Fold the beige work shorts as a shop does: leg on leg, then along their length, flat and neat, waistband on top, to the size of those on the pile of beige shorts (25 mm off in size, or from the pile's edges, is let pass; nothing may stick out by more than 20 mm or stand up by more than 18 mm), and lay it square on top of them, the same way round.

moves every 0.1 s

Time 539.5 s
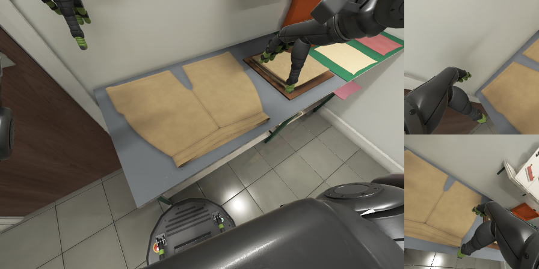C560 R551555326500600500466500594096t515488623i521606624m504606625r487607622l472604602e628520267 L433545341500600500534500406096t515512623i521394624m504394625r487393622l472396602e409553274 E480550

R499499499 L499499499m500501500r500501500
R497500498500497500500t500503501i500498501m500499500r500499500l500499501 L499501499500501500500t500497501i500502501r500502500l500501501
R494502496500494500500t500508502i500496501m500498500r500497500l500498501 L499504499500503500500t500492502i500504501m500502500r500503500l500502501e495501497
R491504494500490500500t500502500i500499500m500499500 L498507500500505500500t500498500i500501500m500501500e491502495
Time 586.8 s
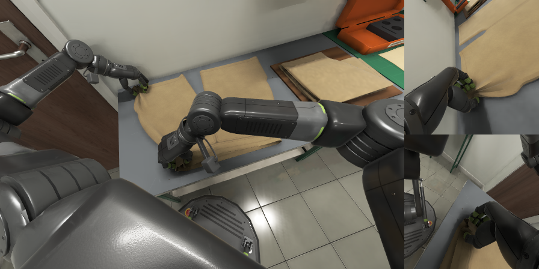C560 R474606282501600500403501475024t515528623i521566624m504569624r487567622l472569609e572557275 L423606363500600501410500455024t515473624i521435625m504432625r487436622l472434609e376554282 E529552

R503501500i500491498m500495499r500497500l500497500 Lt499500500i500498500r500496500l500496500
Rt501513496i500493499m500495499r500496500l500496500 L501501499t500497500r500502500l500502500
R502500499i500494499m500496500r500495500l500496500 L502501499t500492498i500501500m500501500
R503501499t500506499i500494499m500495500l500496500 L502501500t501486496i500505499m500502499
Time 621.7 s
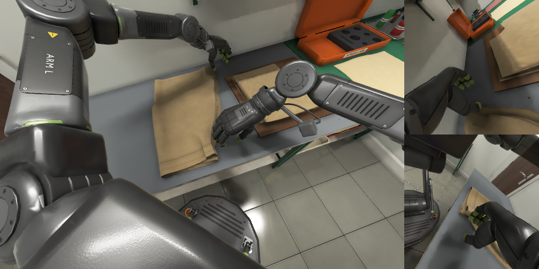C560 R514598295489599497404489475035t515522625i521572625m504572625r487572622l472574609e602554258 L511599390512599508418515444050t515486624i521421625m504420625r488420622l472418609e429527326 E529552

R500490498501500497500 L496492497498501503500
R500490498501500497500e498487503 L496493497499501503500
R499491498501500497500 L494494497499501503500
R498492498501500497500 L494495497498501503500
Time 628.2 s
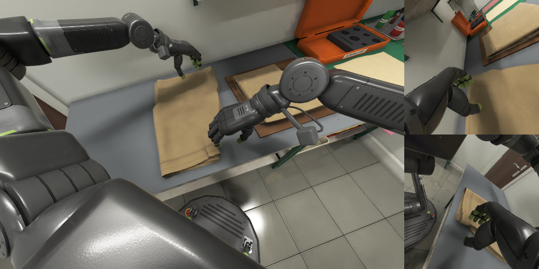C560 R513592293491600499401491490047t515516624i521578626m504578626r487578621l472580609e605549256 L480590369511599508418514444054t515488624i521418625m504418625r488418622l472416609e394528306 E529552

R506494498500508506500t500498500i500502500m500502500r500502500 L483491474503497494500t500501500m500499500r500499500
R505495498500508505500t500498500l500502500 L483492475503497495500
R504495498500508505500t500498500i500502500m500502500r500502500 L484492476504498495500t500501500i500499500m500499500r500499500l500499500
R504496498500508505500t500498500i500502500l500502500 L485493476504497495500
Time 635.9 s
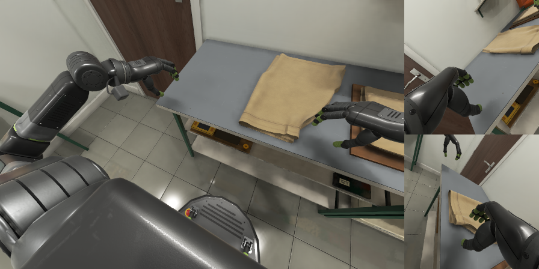C560 R578589295484596522445472579059t515509625i521584626m504584625r487584621l473587609e631548195 L463584345528593524429537440059t515490624i521416625m504416625r488415622l472413609e376573272 E529552

R502499499500501500500 B499499503
R502500499
hold
hold
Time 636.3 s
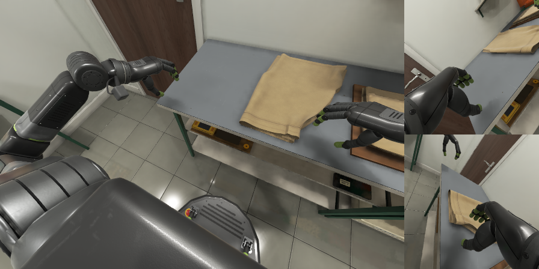C560 R579589295484596523446472580059t515509625i521584626m504584625r487584621l473587609e631548195 L463584345528593524429537440059t515490624i521416625m504416625r488415622l472413609e376573271 E529552

hold
hold
E492497
E468488
E436477
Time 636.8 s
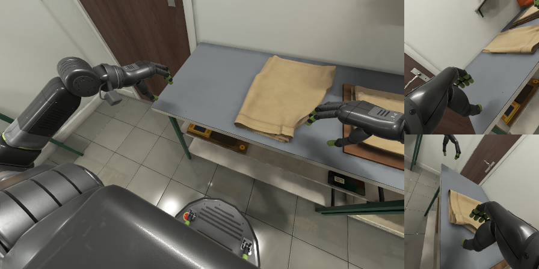C559 R574589300483596521441472576059t515509625i521584626m504584625r487584621l473587609e633549203 L455584341526593526434537435059t515490624i521416625m504416625r488415622l472413609e373573262 E524550

E411468
E404465
E420471
E450482
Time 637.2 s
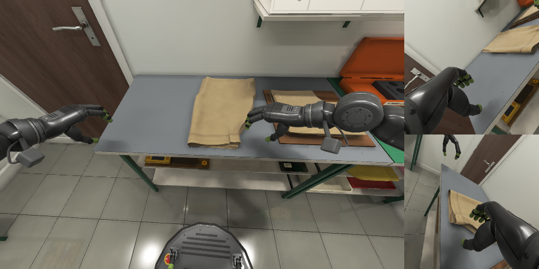C552 R542592319476596514417472549059t515509625i521584626m504584625r487584621l473587609e632551250 L416587314515593534462537415059t515490624i521416625m504416625r488415622l472413609e369576211 E503542

hold
hold
hold
hold
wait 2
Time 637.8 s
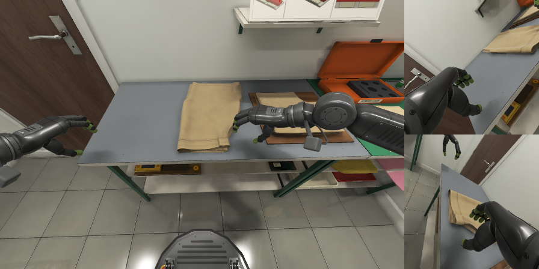C551 R537592321475596512415472545059t515509625i521584626m504584625r487584621l473587609e631552257 L412587310513593535466537414059t515490624i521416625m504416625r488415622l472413609e370576204 E500541

R500499498501501501500l500499500 L506499500501501500500
R499499497501503502500t500501500 L512499501502501499500m500501500l501501500
R499500497502504502500 L517500501502501499500
R498500497502504503500m500499500r500499500 L518500502502501499500t500499500i500501500m500501500r500501500
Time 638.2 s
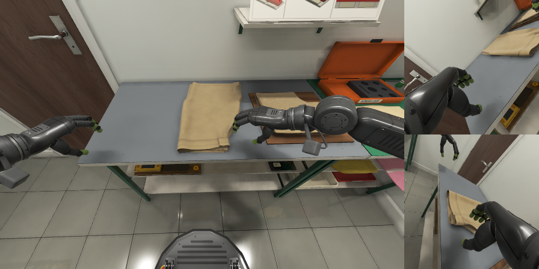C551 R537592320474595515417470547059t515510625i521584626m504584625r487584621l473586609e631552255 L417587310515592536466539415059t515490624i521416625m504416625r488415622l473414609e370576204 E500541

R498500496503504503500i500499500 L520500502503502499500
R497500496503505504500i499500500l500499500 L522500502503502498500l500501500
R497501496503506504500i500499500 L524502502503502498500
R496501495503506504500 L525503503503503498500i500501500r500501500
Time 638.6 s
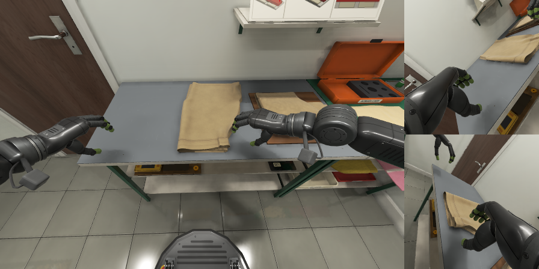C551 R535593319470593521423464552058t515510625i521583626m504583626r487584621l473585609e632552253 L426588311518590540464543417058t515490625i521417625m504417625r488416622l473415609e368574207 E500541

R497501495503506504500t500505500i500498500m500498500 L525503504504503498500m500501500
R496501496503506504500t500501500i500499500m500499500r500499500 L526503504504502498500m500501500
R496502496503506504500t500504500i500498500m500498500 L527504504504502498500t500499500
R495502496504506504500t500499500i500499500m500500499l500499500 L527505503504503498500t500499500r500501500l500501500e497491518
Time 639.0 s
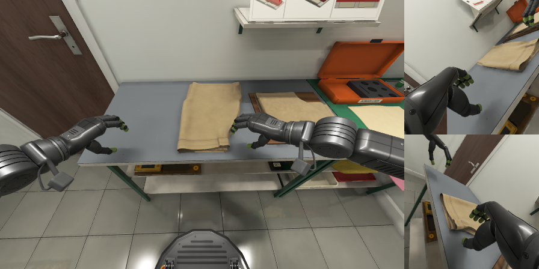C551 R534594317467590527429457557053t515513625i521582626m504581626r487583621l473585609e633554251 L436590313521587544463548421056t515489624i521418625m504417625r488417622l473415609e367571213 E500541

R495502496504506505500 L527506503504503498500t500495500i500503500m500501500e498495519
R495502496504507505500t500499500r500499500 L527506504504503498500t499500500i500501500m500501500e502507520
R495502496504507504500m500500501 L527506504504503498500t499500500e507522519
R495502496504507504500m500500501 L528506504504503498500t500501500m500501500r500501500e512534517
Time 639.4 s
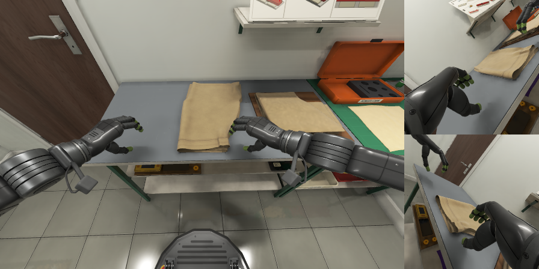C551 R531594316465587535438450560054t515512625i521581626m504582625r487582621l473584609e633559249 L447592315525584547461553425054t515488625i521419625m504418625r488418622l473416609e367574221 E500541

R494503497504506504500 L527507504504503498500e516538516
R494503497504507504500t500501500r500499500l500499500 L527506504504503498500i500501500l500501500e518538515
R494504497504507504500i500499500m500499500 L526507504503502498500t500499500i500501500e519535513
R495504497505507504500 L525508504503502498500
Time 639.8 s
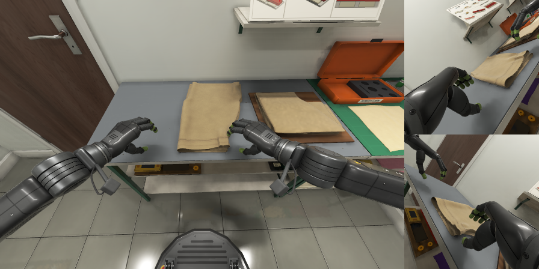C551 R529596315464582543447443563053t515513625i521581626m504581626r487581621l473583610e632566248 L458595317529581550460558429053t515487625i521420625m504419625r488418622l473417609e374589227 E500541

R494505498505506503500 L524509504503502498500m500501500
R494506498504505503500 L523510504503503499500r500501500
R494506498504505503500m500499500e495515503 L521509504502502499500
R495506498504505503500r500499500l500499500e494515502 L519509504502502498500l500501500
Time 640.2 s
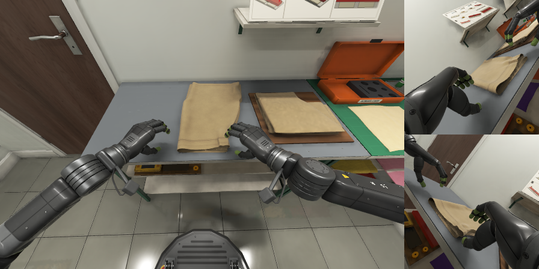C551 R527598315464578551454438563052t515513625i521581626m504581626r487581621l473583610e630572248 L467599319532579552458561433052t515487625i521420625m504420625r488419622l473417609e382599231 E500541

R495506498503505502500t500505500i500497500m500498500 L518509503502502498500t500499500
R495505499503505502500t500501500i500499500m500499500 L516508503502502499500t500499500r500501500
R495505499503504502500t500504500i500498500m500498500 L514507503502502499500t500495500i500502500m500501500
R496504499502503502500t500499500i500501500m500500499 L512506502502501499500t500499500i500501500
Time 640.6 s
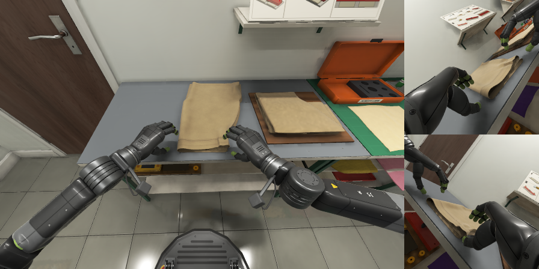C551 R525600315464575556460434563048t515516625i521579626m504579626r487581621l473582610e628579249 L473603321535577553458564435049t515484625i521421625m504420625r488420622l473418609e388606233 E500541

R498502499501502501500 L508504501
Rt500498500m500501500
hold
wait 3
R499500500 L498500500
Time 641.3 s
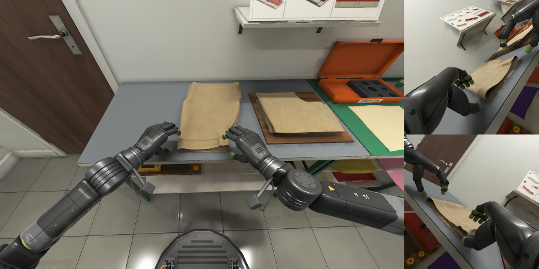C551 R524601315465574557461433563050t515515625i521580626m504580625r487580621l473582610e627581249 L475603321535577554458564436049t515485624i521421625m504421625r488420622l473418609e390608233 E500541

hold
hold
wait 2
L500501500
L501502500
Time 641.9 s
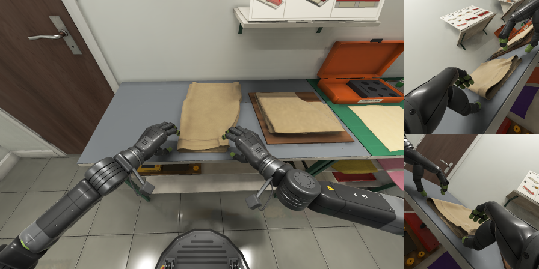C551 R524601315465574557461433563050t515515625i521580626m504580625r487580621l473582610e627581249 L474604321535577554458564436049t515485624i521421625m504421625r488420622l473418609e389607232 E500541

L501503500
L501503500
L501503501
L502503501
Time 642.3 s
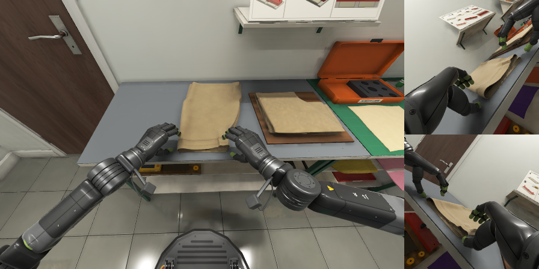C551 R524601315465574557461433563050t515515625i521580626m504580625r487580621l473582610e627581249 L475605322535577554458564436049t515485624i521421625m504421625r488420622l473418609e390608232 E500541

L500499499t500501500
hold
hold
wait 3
L500499500
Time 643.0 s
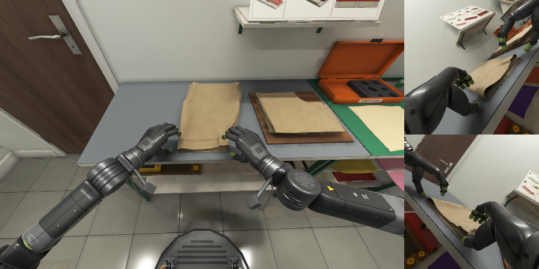C551 R524601315465574557461433563050t515515625i521580626m504580625r487580621l473582610e627581249 L475605321535577554458564436049t515485624i521421625m504421625r488420622l473418609e390608232 E500541

L502499501t501501500
L503500501
L504500501t501501500
L504500501
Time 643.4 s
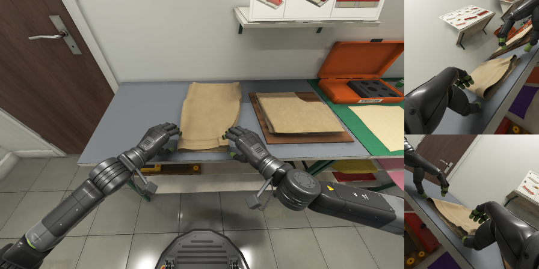C551 R524601315465574557461433563050t515515625i521580626m504580625r487580621l473582610e627581249 L476605322535577554458564436050t515485624i521421625m504421625r488420622l473418609e391609233 E500541

L505500502
L505500502
L505500502
L505500502
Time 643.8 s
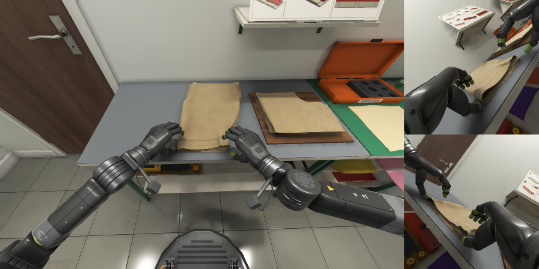C551 R524601315465574557461433563050t515515625i521580626m504580625r487580621l473582610e627581249 L478605323535577554458564436050t515485624i521421625m504421625r488420622l473418609e393610234 E500541

L505500502t501502500
L505500502
L506499502
L506500502
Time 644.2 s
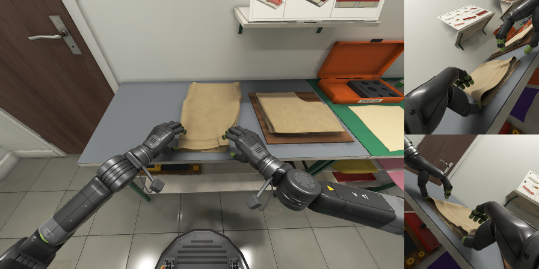C551 R524601315465574557461433563050t515515625i521580626m504580625r487580621l473582610e627581249 L480605324535577554458564436051t515486624i521421625m504421625r488420622l473418609e395611236 E500541

L506500502
L505500502
L505500503t501500500
L506499503
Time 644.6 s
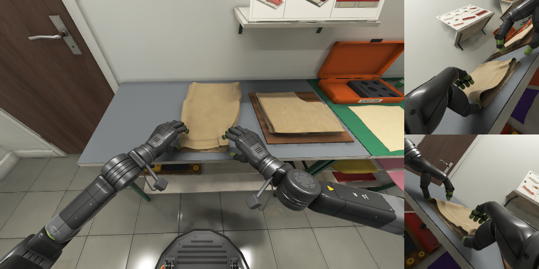C551 R524601315465574557461433563050t515515625i521580626m504580625r487580621l473582610e627581249 L482605325535577554458564436050t515486624i521421625m504421625r488420622l473418609e397613238 E500541

L506499502t502500501
L505499502
L504500501
L505500501t501500500
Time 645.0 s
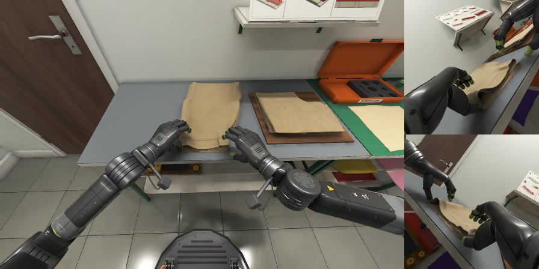C551 R524601315465574557461433563050t515515625i521580626m504580625r487580621l473582610e627581249 L484605325535577554458564436050t515486625i521421625m504421625r488420622l473418609e399614239 E500541

L505500502
L505500502
L504499502
L503499501t501500500
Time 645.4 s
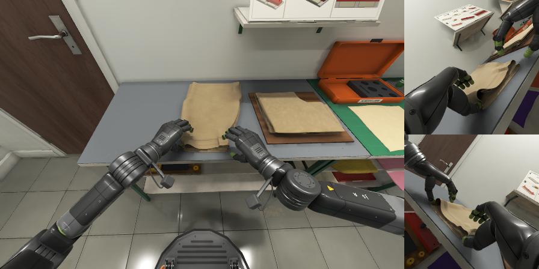C551 R524601315465574557461433563050t515515625i521580626m504580625r487580621l473582610e627581249 L486605326535577554458564436050t515486625i521421625m504421625r488420622l473418609e401615240 E500541

L502499501
hold
hold
L500500500500501500500
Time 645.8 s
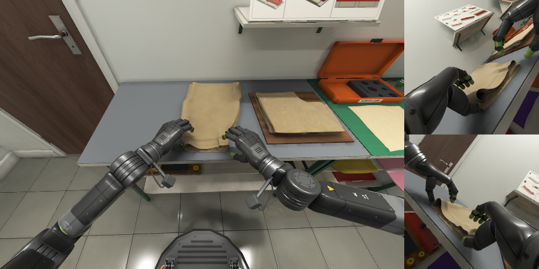C551 R524601315465574557461433563050t515515625i521580626m504580625r487580621l473582610e627581249 L486605326535577554458564436050t515486625i521421625m504421625r488420622l473418609e402615241 E500541

L501500499500505500500
L502499499499508500500
L502499500498510501500
L501499500498511501500
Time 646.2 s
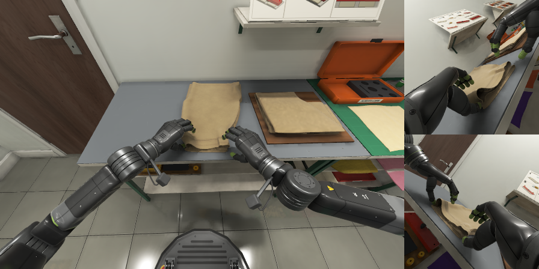C551 R524601315465574557461433563050t515515625i521580626m504580625r487580621l473582610e627581249 L487605326540578548450562440050t515486625i521421625m504421625r488420622l473418609e397610244 E500541

L501499500499511501500
L501499499499511501500
L501499499498511501500t500500499
L501499500498511501500
